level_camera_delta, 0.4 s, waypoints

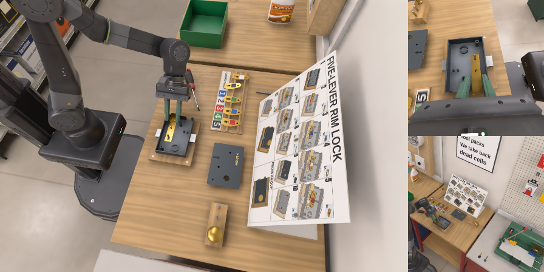R -138 721 461, -13 80 -59, -98 -1 20, 27. Base. Camera 1672, -3 88 47, 100 4 0

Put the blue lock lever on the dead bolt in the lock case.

R546477507501463500513 B500500500
